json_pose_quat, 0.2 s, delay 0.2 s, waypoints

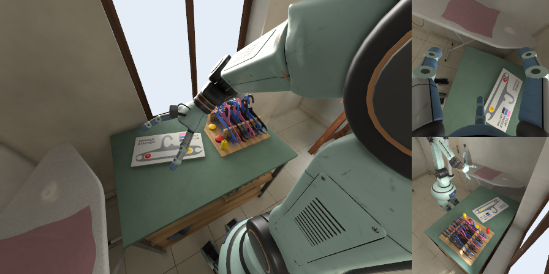R 321 85 397, 13 73 -67, 95 -29 -12, 142, tips 0 -82 147, 71 41 147, -71 41 147. Base. Camera 35 163 748, 52 -40 -75, -61 -80 0
{"arm": {"position": [0.321, 0.085, 0.397], "rotation": [0.285, -0.749, -0.525, -0.288], "gripper": 0.142, "thumb": [0.000, -0.082, 0.147], "index": [0.071, 0.041, 0.147], "middle": [-0.071, 0.041, 0.147]}, "base": [0.000, 0.000, 0.000]}

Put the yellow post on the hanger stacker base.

{"arm": {"position": [0.321, 0.085, 0.387]}}
